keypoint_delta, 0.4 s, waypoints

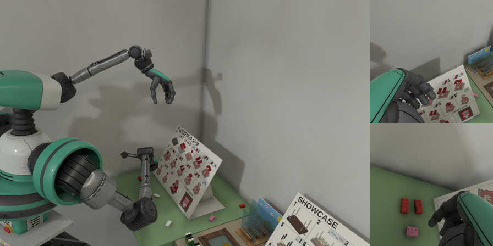R -162 814 1261, 1 100 4, 3 -4 100, 22, tips 15 21 124, 15 72 126, 7 43 74, -10 40 66, -22 39 59. L -79 379 1146, 5 94 -35, -91 -10 -40, 45, tips 15 -17 124, 21 -77 125, 4 -77 125, -13 -77 122, -28 -80 109. Base. Camera 878, 1 38 92, 100 -3 0

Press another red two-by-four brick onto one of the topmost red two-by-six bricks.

R483516568515500497476500499t500500500i500500500m500501499r500501500l500500500 L500500500495500498504501502t500500500i500500500m500500500l500500500 B500500500
